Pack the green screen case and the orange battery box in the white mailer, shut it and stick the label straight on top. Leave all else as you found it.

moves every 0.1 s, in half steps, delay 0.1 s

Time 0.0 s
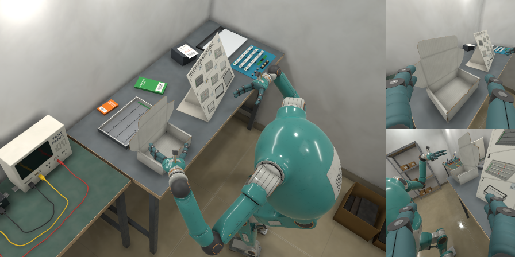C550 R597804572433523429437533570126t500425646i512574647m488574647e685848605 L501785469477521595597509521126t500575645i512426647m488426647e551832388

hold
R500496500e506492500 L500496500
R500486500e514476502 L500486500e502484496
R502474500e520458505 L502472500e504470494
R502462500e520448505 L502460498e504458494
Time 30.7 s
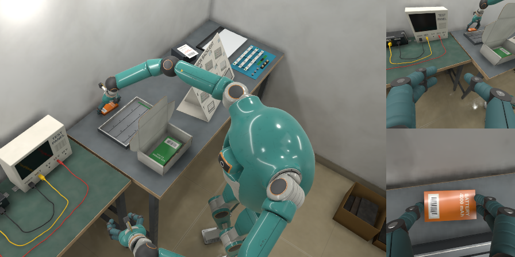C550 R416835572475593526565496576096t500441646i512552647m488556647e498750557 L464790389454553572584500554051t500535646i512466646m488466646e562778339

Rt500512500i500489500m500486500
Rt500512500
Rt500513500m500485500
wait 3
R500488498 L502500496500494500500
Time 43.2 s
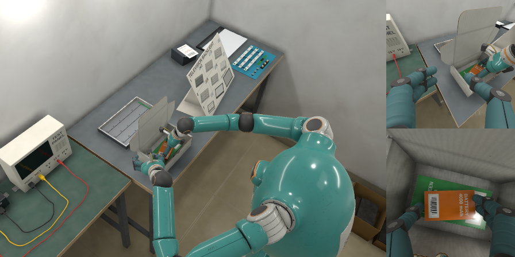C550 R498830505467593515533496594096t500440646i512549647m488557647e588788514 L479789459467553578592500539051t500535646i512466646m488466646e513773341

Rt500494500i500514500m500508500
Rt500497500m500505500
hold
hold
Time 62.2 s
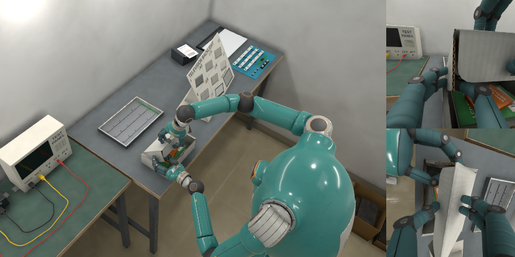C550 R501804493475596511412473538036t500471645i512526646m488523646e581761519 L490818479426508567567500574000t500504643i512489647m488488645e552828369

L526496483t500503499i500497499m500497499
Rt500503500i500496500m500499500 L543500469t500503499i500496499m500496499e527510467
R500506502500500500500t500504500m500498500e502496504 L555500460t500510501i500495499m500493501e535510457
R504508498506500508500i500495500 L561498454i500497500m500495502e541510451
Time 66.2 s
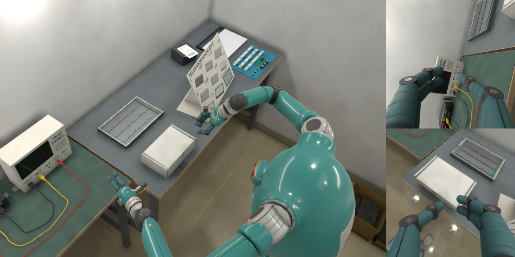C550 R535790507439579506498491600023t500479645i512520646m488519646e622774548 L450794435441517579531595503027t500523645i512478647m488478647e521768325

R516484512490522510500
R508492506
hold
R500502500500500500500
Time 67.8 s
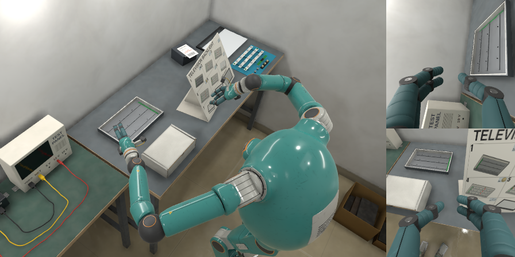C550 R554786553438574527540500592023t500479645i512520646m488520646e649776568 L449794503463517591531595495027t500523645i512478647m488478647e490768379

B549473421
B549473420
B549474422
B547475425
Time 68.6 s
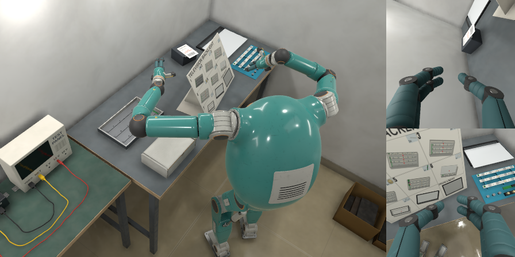C550 R606786615456574551576500565023t500479645i512520646m488520646e698776587 L489794616507517598525595482027t500523645i512478647m488478647e472768487

B526487458
B520490468
B513494479
B506497490
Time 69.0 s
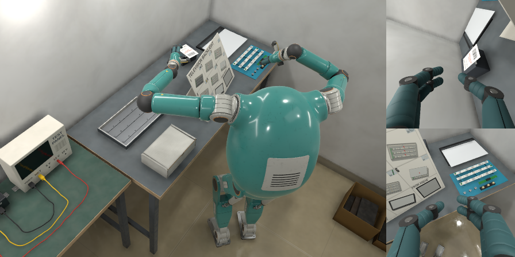C550 R625786628463574556584500554023t500479645i512520646m488520646e713776588 L510794644519517597523595479027t500523645i512478647m488478647e476768518

hold
hold
hold
hold
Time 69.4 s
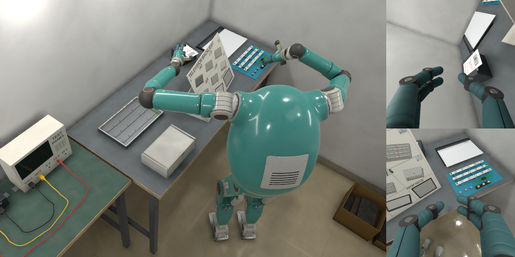C550 R628786629464574557585500553023t500479645i512520646m488520646e715776588 L513793647521517596522595479027t500523645i512478647m488478647e477768522

L506510508
L512522512500502500500
L519542523
L527558533500504500500
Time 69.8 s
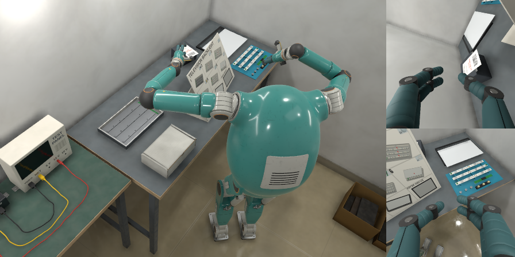C550 R628786629464574557585500553023t500479645i512520646m488520646e715776588 L514796649522517596522595478027t500523645i512478647m488478647e477770523

L533564539500504500500
L531564535500504500500
L525560525
L518554516
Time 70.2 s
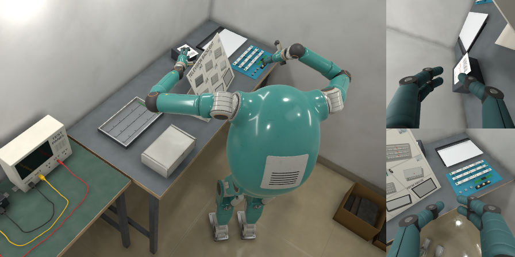C550 R628786629464574557585500553023t500479645i512520646m488520646e715776588 L521809656524517596522595478027t500523645i512478647m488478647e483783531

L512542510
L508532506
L504516502
L500506500
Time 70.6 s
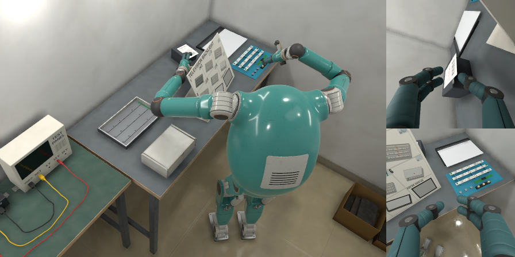C550 R628786629464574557585500553023t500479645i512520646m488520646e715776588 L524819659525517595522595478027t500523645i512478647m488478647e489793533

hold
hold
hold
L504504512
L509510526
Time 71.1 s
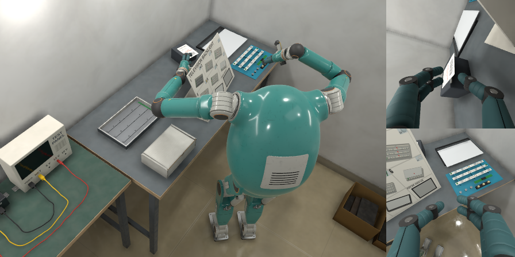C550 R628786629464574557585500553023t500479645i512520646m488520646e715776588 L524819659525517595521595478027t500523645i512478647m488478647e489793533

L511512536
L511510540t500496500i500505500m500505500
L511504536t500490500
L507502528t500493500i500505500m500506500
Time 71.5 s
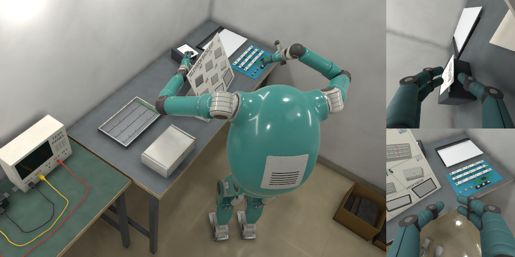C550 R628786629465574557585500553023t500479645i512520646m488520646e715776588 L526821667525517595521595478024t500521645i512480647m488480647e494795539

L504502516t500495500i500506500m500506500
Lt500497500i500505500m500506500
Lt500499500i500501500m500501500
Lt500495499i500503499m500503499
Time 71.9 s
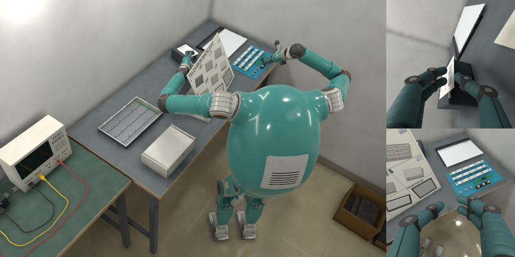C550 R628786629464574557585500553023t500479645i512520646m488520646e715776588 L527822670525517595521595478010t500514645i512486647m488487647e496796543

Lt500497500i500504500m500504500
Lt500495500i500505500m500505500
Lt500496500i500505500m500505500
Lt500496500i500505500m500505500
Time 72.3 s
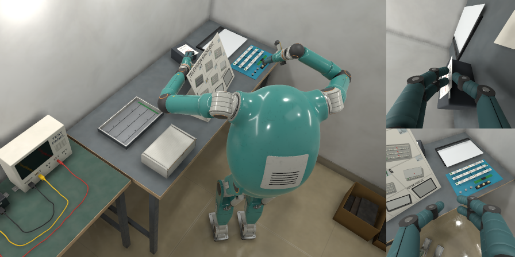C550 R628786629464574557585500553023t500479645i512520646m488520646e715776588 L527822670525517595521595478003t500510645i512490647m488490647e496796543

Lt500496500i500505500m500505500
Lt500499500i500501500m500502499
L500500502t500496498i500502499m500504498
Lt500493496i500504497m500507496
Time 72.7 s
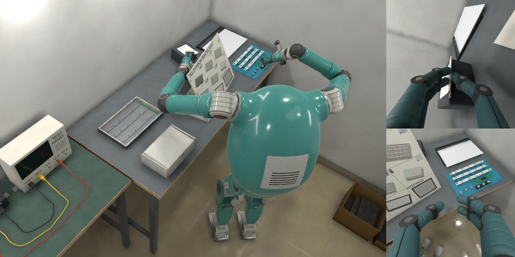C550 R628786629464574557585500553023t500479645i512520646m488520646e715776588 L527821670525517595521595478000t500508646i512493647m488491648e496796543

Lt500493496i500505497
Lt500496498i500502499m500505498
hold
hold
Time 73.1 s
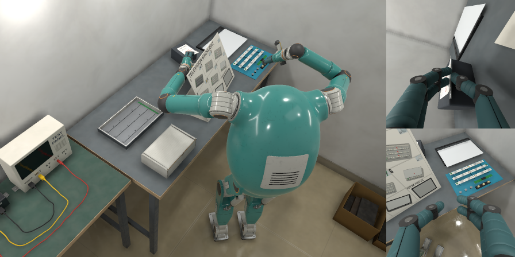C550 R628786629464574557585500553023t500479645i512520646m488520646e715776588 L527821670525517595521595478000t500507645i512494646m488492647e496796543

Li500502499
hold
L498502498
hold
hold
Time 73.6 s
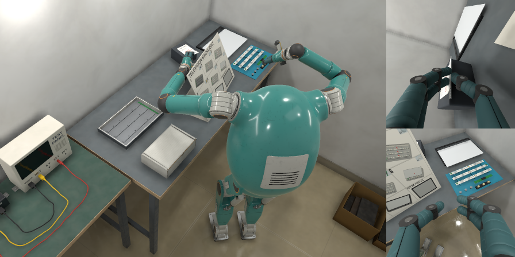C550 R628786629464574557585500553023t500479645i512520646m488520646e715776588 L527821670525517595521595478000t500507645i512494646m488492647e496796543

Lt500495497m500506497
Lt500494497i500502499
Li500503499m500507497
L500492498t500494497
L498482498
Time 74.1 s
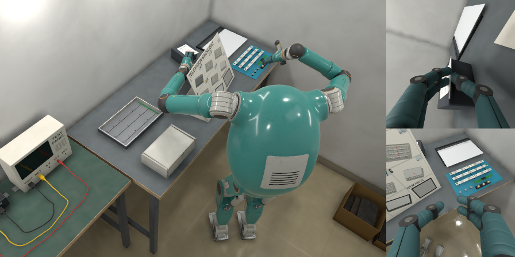C550 R628786629464574557585500553023t500479645i512520646m488520646e715776588 L527822670525517595521595478000t500507645i512494645m488492647e496796543

L498470500
L496460500t500495498m500505498
L492448496t500494497
L486440492t500497499m500501500
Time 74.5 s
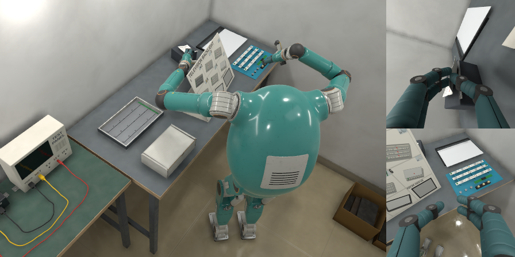C550 R628786629464574557585500553023t500479645i512520646m488520646e715776588 L526814670525517595521595478000t500506644i512494646m488495646e493791543

L481436479
L475438465e459432473
L471442451t500497499m500501500
L470452439
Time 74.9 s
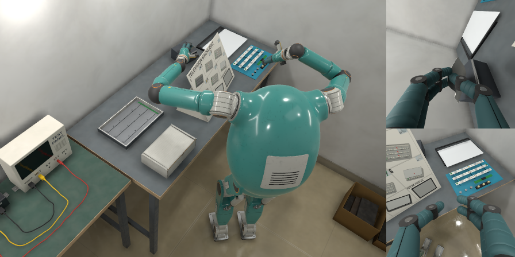C550 R628786629464574557585500553023t500479645i512520646m488520646e715776588 L522801664524517595521595478000t500505644i512495645m488495646e485777540

L472464431m500502499
L474474431t500498499i500501499
L481482447t500499500i500501500m500501500
L489490468t500498499
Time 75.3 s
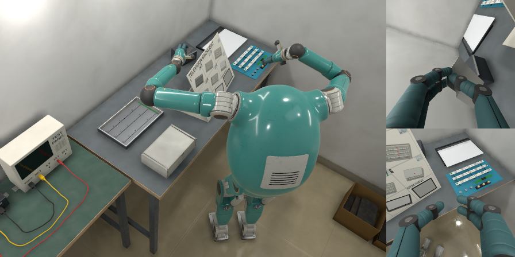C550 R628786629464574557585500553023t500479645i512520646m488520646e715776588 L515794650524517595521595477000t500505644i512495645m488495646e478768526

L496496486t500499500i500501500
hold
hold
hold
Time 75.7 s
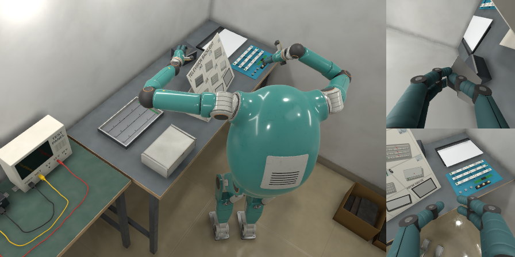C550 R628786629464574557585500553023t500479645i512520646m488520646e715776588 L515793647525517595521595478000t500505644i512495646m488495646e476767522

B497501503
B490504511
L498498498 B481508524
Lt500498499 B470512536
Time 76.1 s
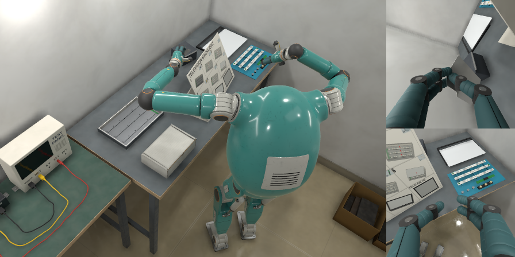C550 R625786627463574556584500555023t500479645i512520646m488520646e713776587 L511793643523517596522595478000t500505645i512495646m488495646e476767518

B461515547
B453517557
B446519565
B441521570
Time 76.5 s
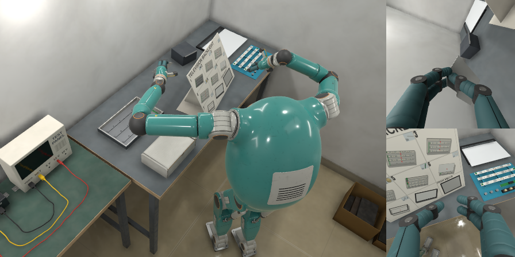C550 R601786608455574550574500567023t500479645i512520646m488520646e697776583 L487793606508517598525595482000t500505644i512495646m488495646e471767483

B438522574
B437522576
B438521575
B440521572
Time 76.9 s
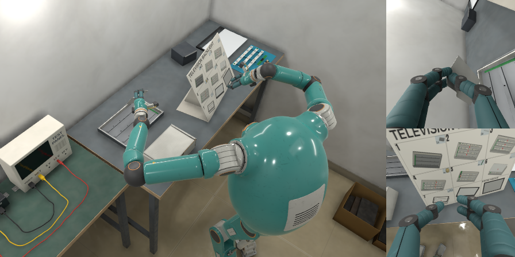C550 R573786574445574539558500582023t500479645i512520646m488520646e673776571 L462793546486517598529595488000t500505644i512495646m488495646e474767424

B444520568
B449518562
B456516553
B465513542
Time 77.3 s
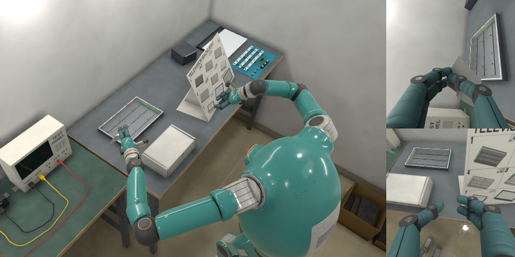C550 R555786539439574527540500591023t500479645i512520646m488520646e653776556 L452793489467517593530595494000t500505644i512495646m488495646e489767370

B475510531
B485506519
hold
hold
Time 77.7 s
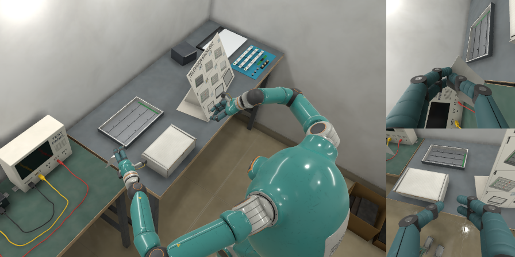C550 R551786523437574522533500594023t500479645i512520646m488520646e644776547 L451793466459517590531595496000t500505644i512495646m488495646e500767346

hold
hold
hold
hold
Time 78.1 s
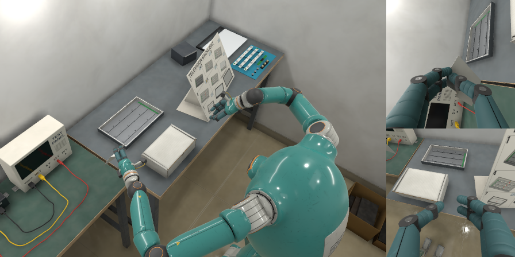C550 R550786525437574522533500594023t500479645i512520646m488520646e644776547 L451793467459517590531595496000t500505644i512495646m488495646e500767346

hold
R498502502 L502500502
R490504502500498500500 L510500508498504506500
R478510503 L520500515494508512500
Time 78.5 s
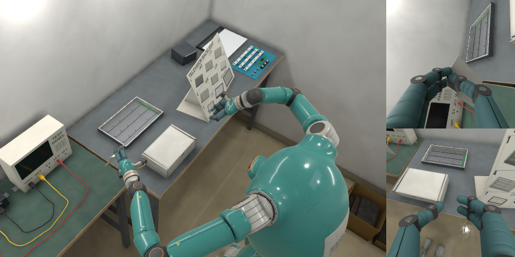C550 R550786525437574522533500594023t500479645i512520646m488520646e644776547 L451793467459517590530595496000t500505644i512495646m488495646e500767346

R468516507500496500500 L531500523492512518500
R460518511500496498500 L537498529489516524500
R452522511500494498500 L547500535487518528500
R446524513500494500500 L553498539487520532500
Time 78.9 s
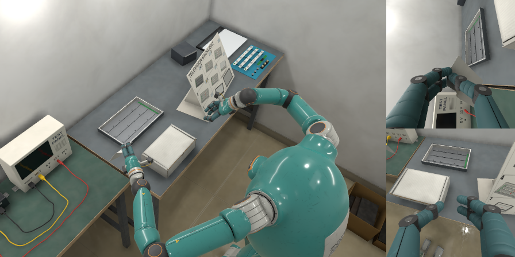C550 R541790527437575519529500596023t500479645i512520646m488520646e639778545 L460793474467517593512598486000t500505644i512495646m488495646e498765349

R446526513500494500500 L555498542485522532500
R446526513500494500500 L555498542485522532500
R444526512500492500500 L553496539485522534500
R444526514500492498500 L553498539485522532500
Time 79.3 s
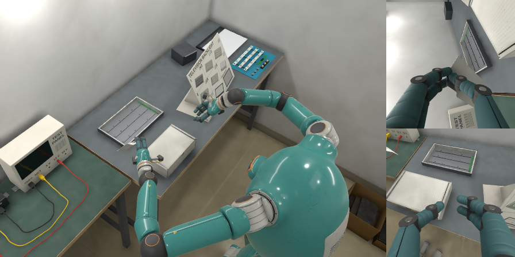C550 R531795529436575517525500597023t500479645i512520646m488520646e633780543 L471792482476520595488596477000t500505644i512495646m488495646e496762354

R444526514500494498500 L553498541485520532500
R444528512500494500500e464500487 L555498542485520532500
R446526513500494500500 L555498542485522532500
R448524513500494500500 L555496542485522532500e489448554
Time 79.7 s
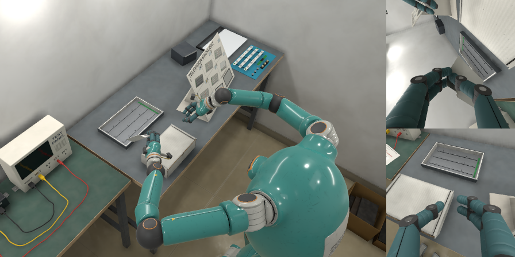C550 R517802533437576513520500598023t500479645i512520646m488520646e623780540 L485792492487526596457586471000t500505644i512495646m488495646e492752365

R450522511500494500500 L549498537485520530500
R456520511500496500500 L541498531487516526500
R466518509500496500500 L533502525489512520500
R474512505 L527498519494510514500
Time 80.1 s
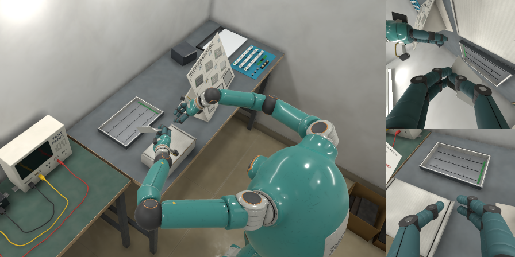C550 R508806535437577510516500599023t500479645i512520646m488520646e617780537 L494792498493532594439574470000t500505644i512495646m488495646e490744373

R486506504500498500500 L516498510496506508500
hold
hold
hold
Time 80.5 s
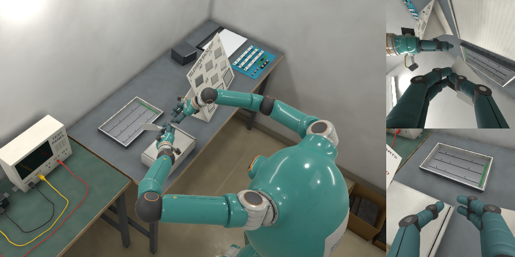C550 R505807535436577509515500599023t500479645i512520646m488520646e614780535 L496792500494534594435570470000t500505644i512495646m488495646e490741377

hold
hold
hold
L500498502
hold
